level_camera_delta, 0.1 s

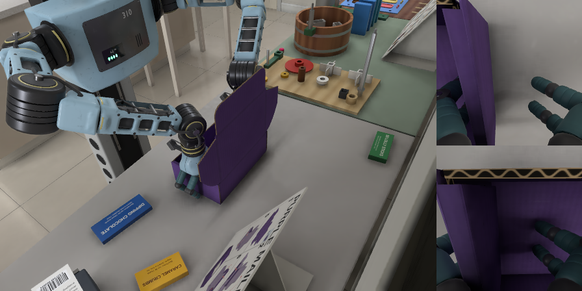R -104 680 590, 1 100 1, 59 -1 81, 62, tips 19 -38 120, 19 40 120, -19 40 120, -19 -38 120. L 45 664 776, 7 99 7, 59 -10 80, 75, tips 19 34 117, 19 -57 131, -19 -54 131, -19 34 117. Base. Camera 1486, -6 67 74, 100 8 0

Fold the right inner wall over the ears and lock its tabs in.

R501504500499500501501t500500500i500501501m500501501r500500500 L501508502504500497484t500500500i500508501m500508500r500500500 B500500500
